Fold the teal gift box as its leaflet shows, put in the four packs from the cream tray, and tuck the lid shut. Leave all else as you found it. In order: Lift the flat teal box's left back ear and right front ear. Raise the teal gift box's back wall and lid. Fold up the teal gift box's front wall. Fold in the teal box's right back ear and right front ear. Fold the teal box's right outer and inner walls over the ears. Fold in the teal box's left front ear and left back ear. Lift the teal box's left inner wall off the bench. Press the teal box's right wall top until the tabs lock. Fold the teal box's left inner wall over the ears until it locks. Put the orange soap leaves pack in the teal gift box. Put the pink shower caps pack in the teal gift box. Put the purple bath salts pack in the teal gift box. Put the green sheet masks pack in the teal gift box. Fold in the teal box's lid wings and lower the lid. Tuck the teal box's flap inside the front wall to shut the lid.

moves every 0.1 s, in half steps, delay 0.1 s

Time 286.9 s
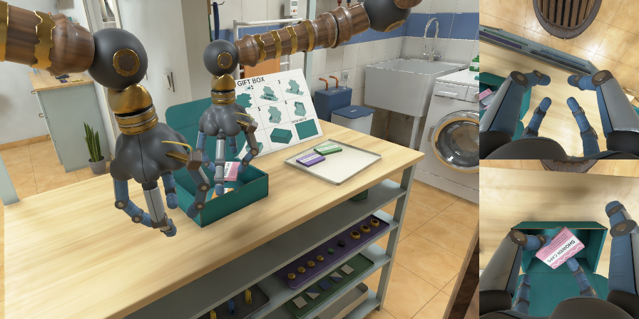C527 R487597437500600500401500512051t500465678i619500676m500536678r382500676e587504457 L465585368511599509514507401055t500537679i537500679m500462679r463500679e389472296

Ri497500501r502500501
hold
Rr501500501
hold
Ri497500501r503500500
Ri486500505r514500505
Ri486500505r514500505
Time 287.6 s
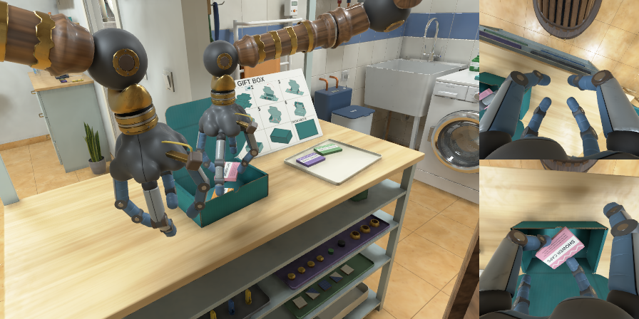C527 R487597437500600500401500512050t500465678i614500677m500535678r386500677e587504457 L465585368511599509514507401055t500537679i537500679m500462679r463500679e389472296

Ri486500505r514500505
Ri486500504r514500504
Ri486500503r514500503
Ri485500503r515500503
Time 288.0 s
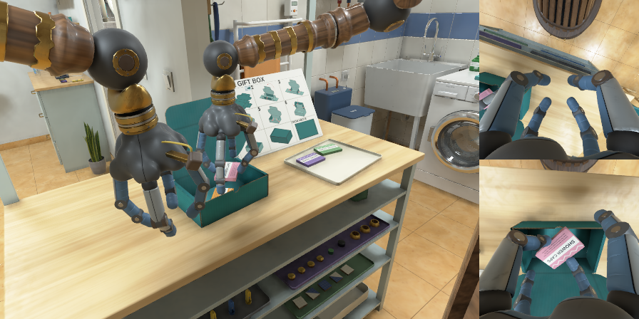C527 R487597437500600500401500512050t500465678i598500683m500535678r402500683e587504457 L465585368511599509514507401055t500537679i537500679m500462679r463500679e389472296

Ri487500502r514500502
Ri488500502r512500502
hold
hold
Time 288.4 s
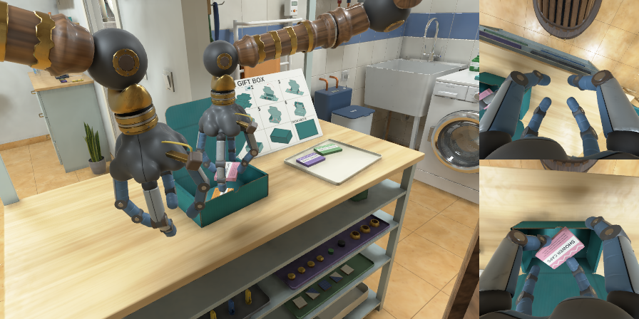C527 R487597437500600500401500512050t500465678i579500686m500535678r421500686e587504457 L465585368511599509514507401055t500537679i537500679m500462679r463500679e389472296

hold
hold
R502498498
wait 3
R485526522
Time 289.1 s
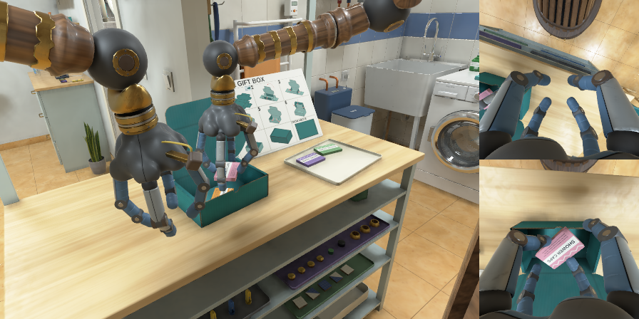C527 R487597437500600500401500512050t500465678i577500687m500535678r423500687e587504457 L465585368511599509514507401055t500537679i537500679m500462679r463500679e389472296

R467554544
R472566538
R485566522e470518484
R497578508i490506502r510500501
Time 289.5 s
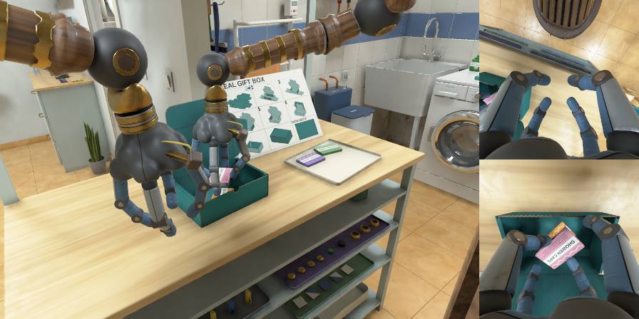C527 R481606444500600494401500511050t500465678i586489684m500535678r424500687e581506454 L465584368511599509514507401055t500537679i537500679m500462679r463500679e389471296

R504588503r510500501
R504588502r510501501
R498502502500500500500r510504500 L498502502
R501498490r509509500
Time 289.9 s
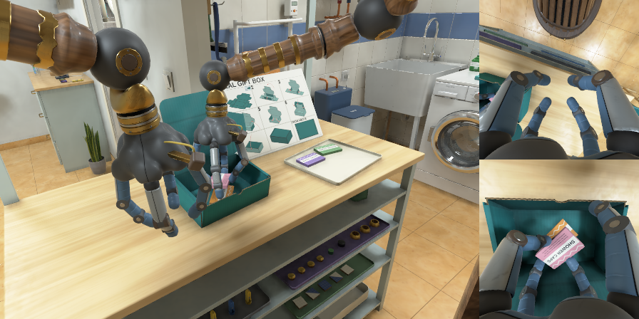C527 R481610447499599485401500510050t500465678i597487683m500535678r441497688e580508453 L465585367511599509514507401055t500537679i537500679m500462679r463500679e389472296

R499508494520500500500i487506502r510504500
hold
R505492495516500502500
R505494495r511496499
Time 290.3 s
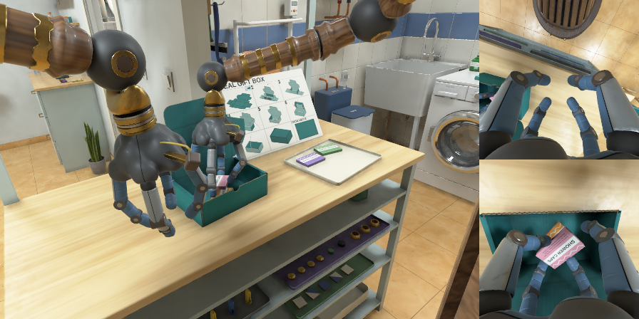C527 R479610445499599485401501511050t500465678i572501688m501535678r447503689e580509453 L464585368511599509514507401055t500537679i537500679m500462679r463500679e389472296

hold
Rr498500500
Rr494499499
R502500500498500500500r494498499
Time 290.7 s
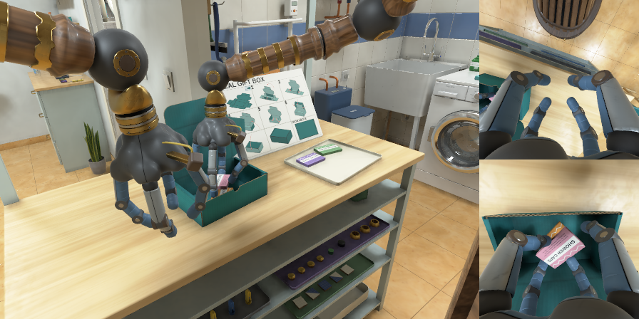C527 R480610445499599489401500511050t500465678i572501688m501535678r446503689e580508453 L465585368511599509514507401055t500537679i537500679m500462679r463500679e389472296

Rr494498499
Rr494500499 L504498498
Rr494501498
R502498500498500500500r494501498
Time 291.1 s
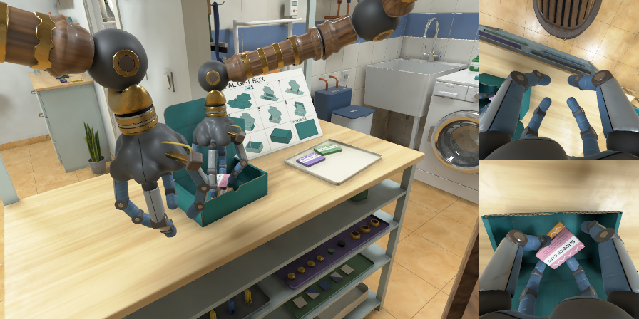C527 R480610445499599488401500511050t500465678i572501688m500535678r440501687e581509453 L465585368511599509514507401055t500537679i537500679m500462679r463500679e389472296

R502500500
hold
hold
hold
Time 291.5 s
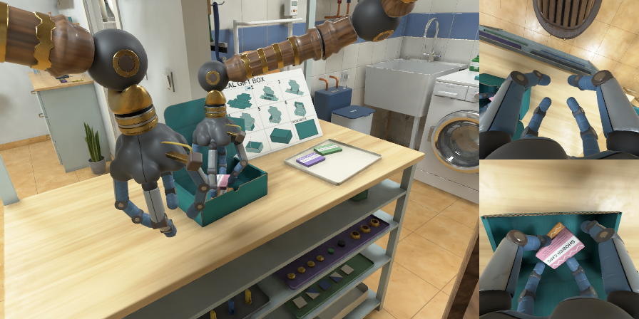C527 R480610445499599487401500511050t500465678i572501688m500535678r435502686e581509453 L465585368511599509514507401055t500537679i537500679m500462679r463500679e389472296

hold
hold
R504498500
R504498502
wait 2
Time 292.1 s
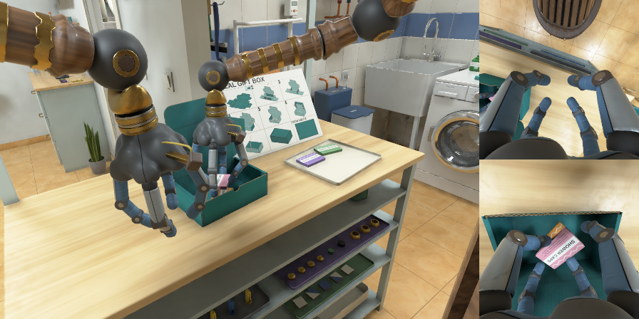C527 R480610445499599487401500511050t500465678i572501688m500535678r435502686e581509453 L465585368511599509514507401055t500537679i537500679m500462679r463500679e389472296

R506510497512498499500
R508522497522496499500e484494500
R505532495518496500500
R504536498512498499500
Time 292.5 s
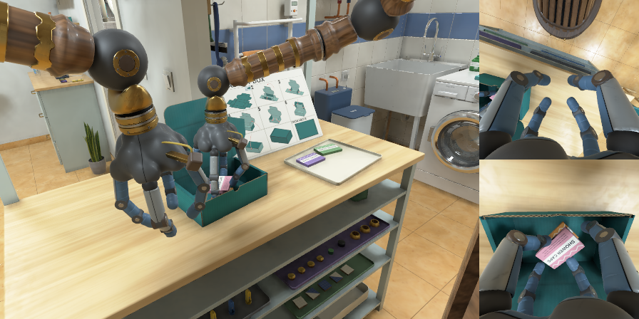C527 R481614446500600497400500509050t500465678i572501688m500535678r435502686e580508453 L465585368511599509514507401055t500537679i537500679m500462679r463500679e389472296

R504534498
R502526500
R502514500
R504504500
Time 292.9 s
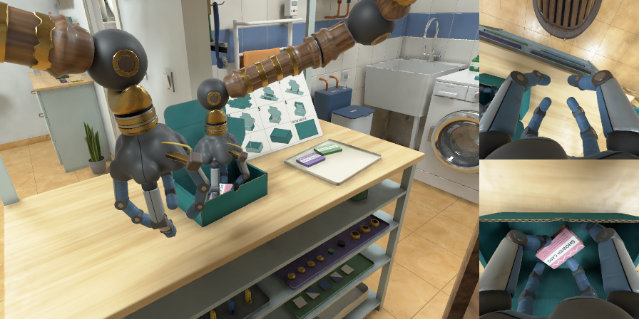C527 R481621446501600500400501509050t500465678i572501688m500535678r435502686e577511450 L465585368511599509514507401055t500537679i537500679m500462679r463500679e389472296

hold
hold
Rt500500498i506499498m500493496r494498498
Rt500490499m500506499
Rt500491498
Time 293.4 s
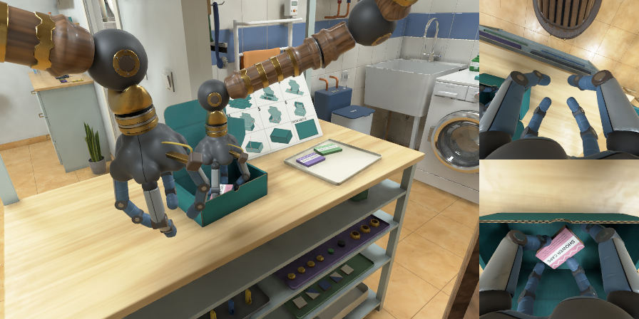C527 R481621446501600500400501509051t500464678i573501688m500535678r434501685e577511450 L465585368511599509514507401055t500537679i537500679m500462679r463500679e389472296

Rt500490499i505499498m500506499r498500498
Rt500496501m500508501r500500498
Rt500500502i502500498m500505502r501500498
Rt500503502i499500499r503500498
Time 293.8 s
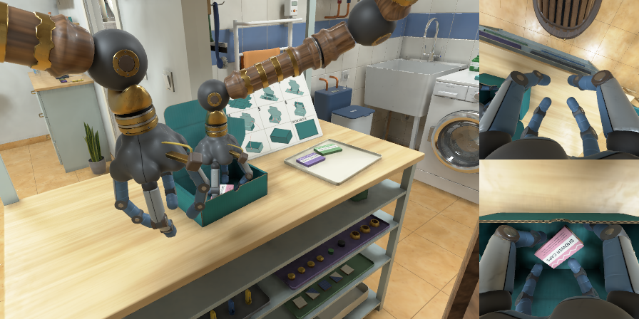C527 R481621446501600500400501509071t500453677i579500685m500544677r430500682e577511450 L465585368511599509514507401055t500537679i537500679m500462679r463500679e389472296

Ri498500499r504500498
Ri496500499r505500498
Ri496500499m500499500r505500498
Ri496500499
Ri496500499
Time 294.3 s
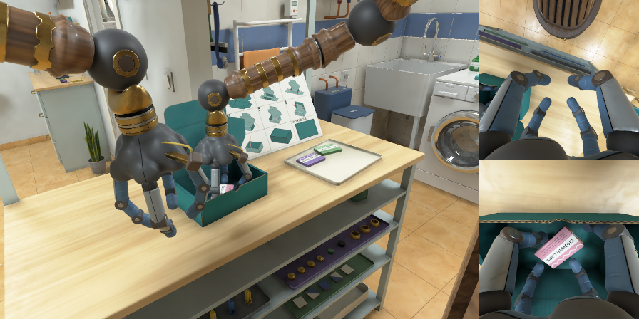C527 R481621446501600500400501509070t500456679i573500683m500545679r437500679e577511450 L465585368511599509514507401055t500537679i537500679m500462679r463500679e389472296

R502492500i496500499
R502464500i496500499
R504432498i496500499e511472523
R511408495i496500498e520462530
R521400493500502500500i496500498e528462531
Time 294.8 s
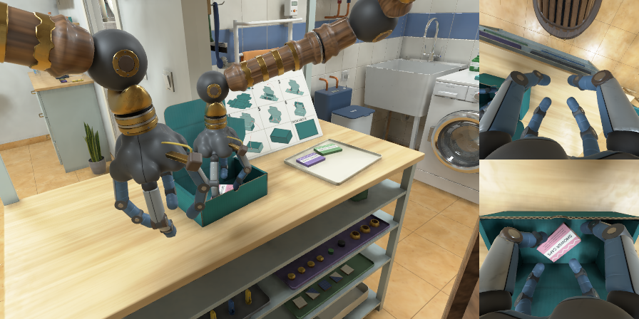C527 R481613445500600500400500509070t500456679i569500682m500545678r437500679e579508453 L465585368511599509514507401055t500537679i537500679m500462679r463500679e389472296

R548416500498510500500i496500498e552472526
R576440511498516498500i497500499
R598462528498522498500i498500499
R610478543500528498500e607494501
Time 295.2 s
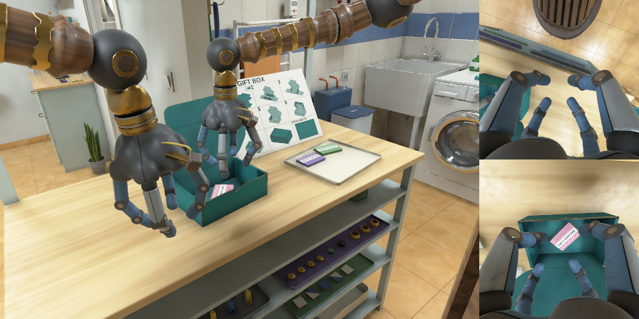C527 R490595446500600500401500515069t500456679i564500679m500545678r437500679e592502459 L464585368511599509514507401055t500537679i537500679m500462679r463500679e389472296

R610490557500530500500e604492495
R603494568498532498500e596490492
R598498575498532498500e585492488
R592500579500532498500e577492485
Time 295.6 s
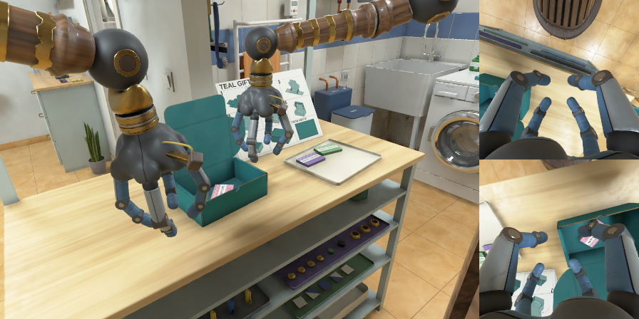C527 R514592458499600500407499537069t500456679i562500679m500545678r437500679e616500457 L465585368511599509514507401055t500537679i537500679m500462679r463500679e389472296

R591502582500532498500e567492484
R589504584500532498500e561492485
R587510584500530500500e550496484
R585518584502530500500e542498483
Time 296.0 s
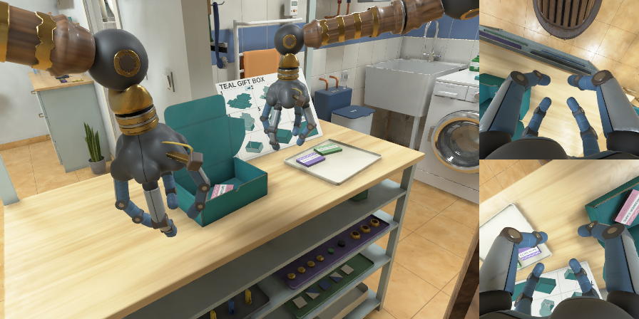C527 R536593478500600499421500561069t500456679i562500679m500545678r437500679e636498452 L465585368511599509514507401055t500537679i537500679m500462679r463500679e389472296

R583524583502530500500e530502484
R578530579500528500500e520506485
R562548563500524500500e503516488
R544560545502516498500
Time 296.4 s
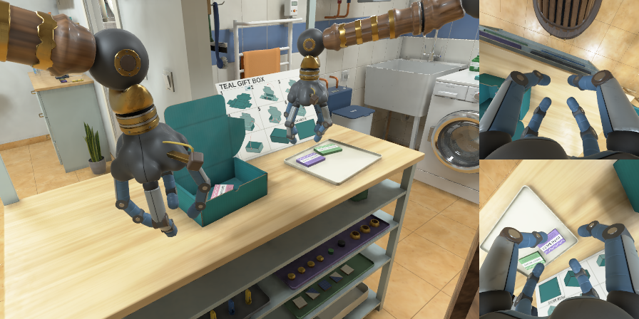C527 R552598495499600499434500575069t500456679i562500679m500545678r437500679e642499449 L465585368511599509514507401055t500537679i537500679m500462679r463500679e389472296

R521542520504508498500
R506512503
R500498496
hold
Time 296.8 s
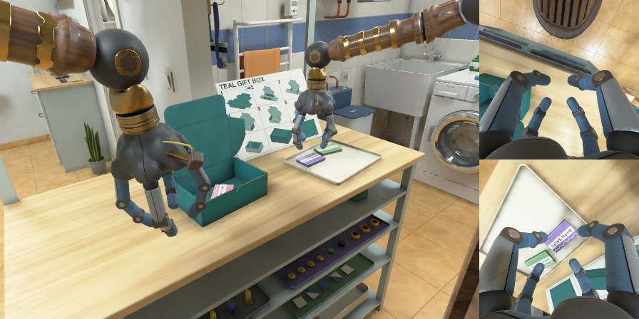C527 R558607501500600499440501580069t500456679i562500679m500545678r437500679e641502447 L465585368511599509514507401055t500537679i537500679m500462679r463500679e389472296

hold
hold
R498498496
R496498497
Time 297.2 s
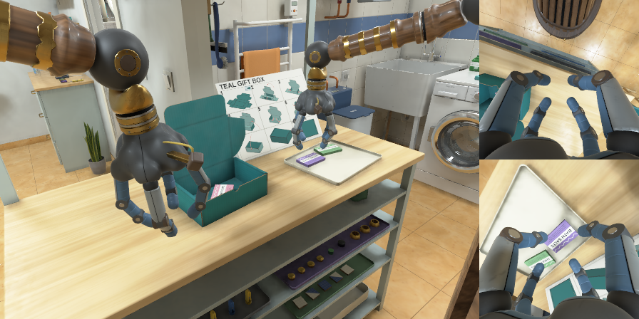C527 R558607501500600500440500580069t500456679i562500679m500545678r437500679e641502447 L465585368511599509514507401055t500537679i537500679m500462679r463500679e389472296

hold
hold
hold
R502506498t500501500i568500490r433500490
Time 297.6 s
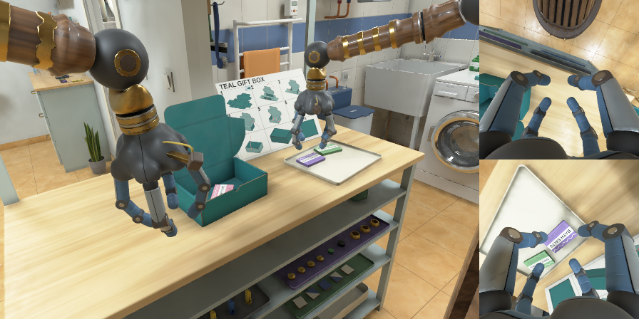C527 R557607501501600500440500580069t500456679i562500679m500545678r437500679e641502447 L465585368511599509514507401055t500537679i537500679m500462679r463500679e389472296

R502514498t500504499i581500481m500494499r419500481
R500516498t500502500i566500476m500499500r433500476
R500514498t500503499i526500483m500496499r474500483
R502514498t500507498i502500499m500490497r499500499
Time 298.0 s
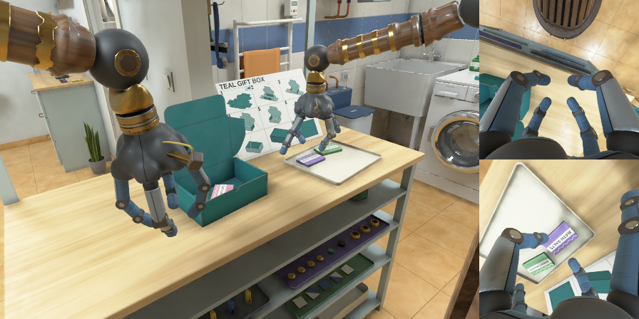C527 R557610501500600500440500580064t500458678i641500662m500542678r358500661e640503447 L465585368511599509514507401055t500537679i537500679m500462679r463500679e389472296

R502514498t500501500i503500498m500499500r498500498
R500514498t500497502m500503502r497500497
R500514498500502502500t500495502r496500497
R502516498i502500498
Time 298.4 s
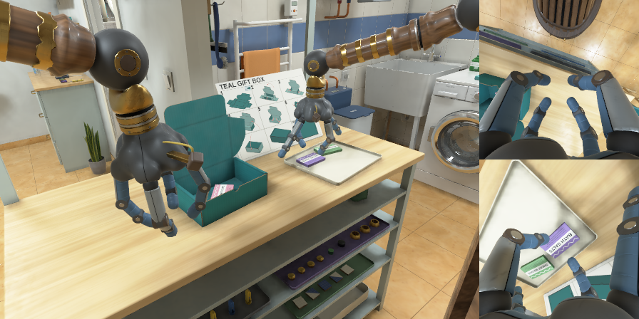C527 R557614501500600500441500580063t500458679i644500659m500541679r354500658e638506446 L465585368511599509514507401055t500537679i537500679m500462679r463500679e389472296

R502516498
R500514496
R500514498e487502506
R500518498
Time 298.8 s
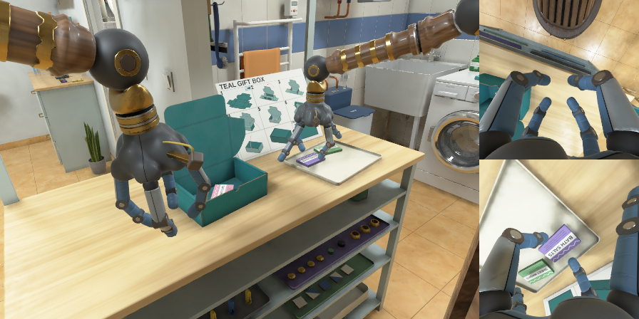C527 R557618501500600500441500581064t500458679i644500659m500541679r354500657e637507445 L465585368511599509514507401055t500537679i537500679m500462679r463500679e389472296

R500522498
R502524496
R502522498
R500512498
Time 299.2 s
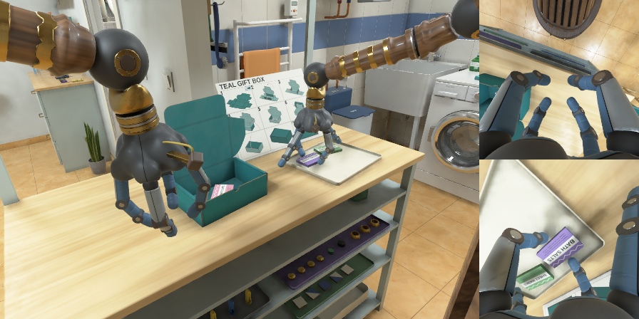C527 R558623501500600500441500581064t500458679i644500659m500541679r354500657e635509445 L465585368511599509514507401055t500537679i537500679m500462679r463500679e389472296

Rm500501500
hold
Rm500502500
Rt500503500i502500498m500498500
Rt500508500m500492500
